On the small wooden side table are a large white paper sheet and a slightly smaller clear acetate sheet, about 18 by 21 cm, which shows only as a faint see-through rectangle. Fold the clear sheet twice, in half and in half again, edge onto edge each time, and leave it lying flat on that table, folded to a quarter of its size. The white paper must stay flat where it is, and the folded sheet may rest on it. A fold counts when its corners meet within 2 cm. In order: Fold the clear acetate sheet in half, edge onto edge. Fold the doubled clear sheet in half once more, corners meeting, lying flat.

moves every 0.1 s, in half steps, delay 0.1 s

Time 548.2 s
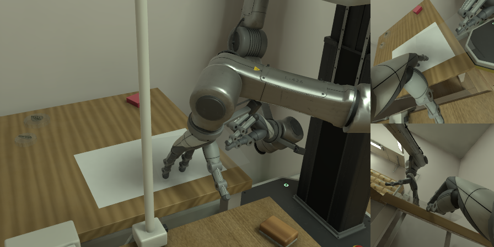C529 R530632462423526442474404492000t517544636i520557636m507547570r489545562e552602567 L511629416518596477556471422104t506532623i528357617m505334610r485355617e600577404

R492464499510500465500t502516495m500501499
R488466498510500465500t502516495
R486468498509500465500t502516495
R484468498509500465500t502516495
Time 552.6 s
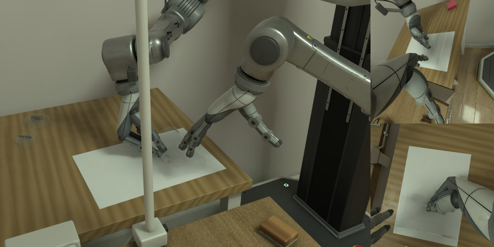C529 R486629450575565486433572480000t517544636i520557636m507548568r489547560e502572545 L529612428530595493591470473104t506532623i528357617m505334610r484356617e617585411

Rt502515495 L493494586500462500500
Rt502515495 L489500585500462500500
Rt502515495 L483508585500462498500
Rt502515495 L482514580500462498500
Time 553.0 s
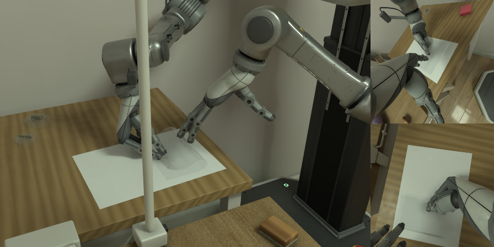C529 R486631449574565486433572480000t517544636i520557636m507548568r489547560e502572544 L528610444530595501595470497104t506532623i528357617m505334610r484356617e612593424

Rt502516495 L479518574500464500500
Rt502516495 L483516554500472500500
Rt502516495 L493508525
R502502502t502515495 L499500506
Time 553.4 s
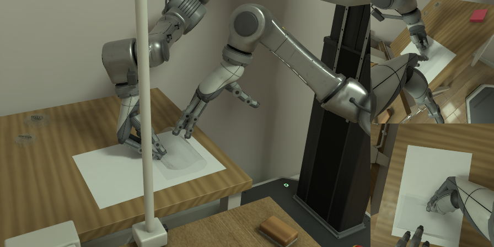C529 R486631450574565486433572480000t517544636i520557636m507548568r489547560e502572544 L524614462529595510592469525104t506532623i528357617m505334610r484356617e606599439

Rt502515495
Rt502516495
Rt502516495
Rt502516495 L502504502
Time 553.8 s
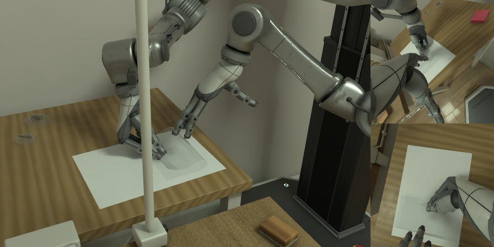C529 R486631450574565486433572480000t517544636i520556636m507548568r489547560e502572545 L523614462529595511591469526104t506532623i528357617m505334610r484356617e606599439

Rt502516495 L504528502
Rt502516495 L506550501
Rt502516495 L510554501
Rt502516494 L512546503
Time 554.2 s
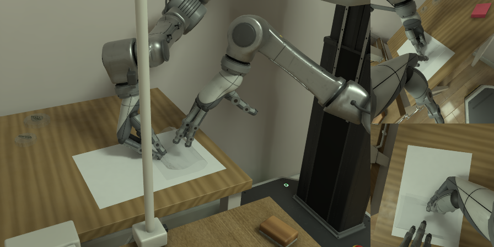C529 R486631450574565486433572480000t517544636i520556636m507548568r489547560e502572544 L524621462529595511591469526104t506532623i528357617m505334610r484356617e609599440

Rt502515494 L517532506
Rt502515495 L519518506
R502500502t502516495 L515514506
Rt502516495 L511514505
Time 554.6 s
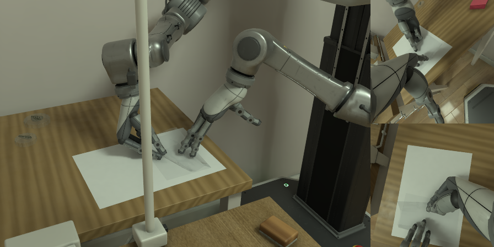C529 R486631449574565486433572480000t517543636i520556636m507548568r489547560e502572544 L527627463529595511592469526104t506532623i528357617m505334610r484355617e615600441

Rt502516495
Rt502516495 L504506501
Rt502516495 L502504500500500498500
Rt502516495
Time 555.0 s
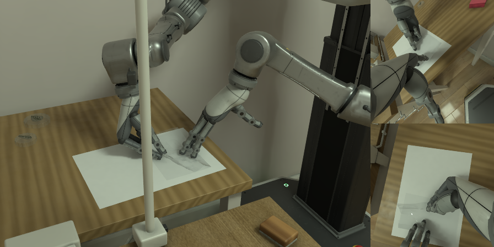C529 R486631450574565486433572480000t517544636i520556636m507548568r489547560e502572544 L528629464528596510592471526104t506532623i528356617m505334609r484354616e617600441

Rt502516495
Rt502516495
Rt502516495
Rt502516495
Rt502516495 L502500502
R502498502t502516495 L502488502
R502496502t502516495 L502474498
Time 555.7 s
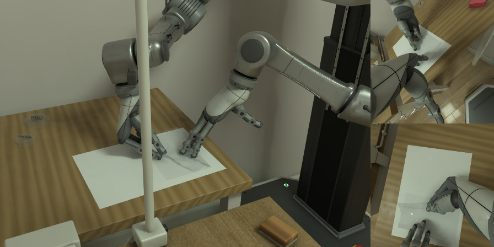C529 R486631450574565486433572480000t517544636i520556636m507548568r489547560e502572544 L528629464528596510592471526104t506532623i528356617m505334609r484354616e617600441

R502494502t502515495 L508472483500514498500
R502494502500502500500t502512496i500487495 L512476469500530498500
R507494505500510500500t501509497i499490497m500500501r500499501 L511480459500538498500
R513496510500518500500t501509497m500500503r500499502 L508484457500538500500
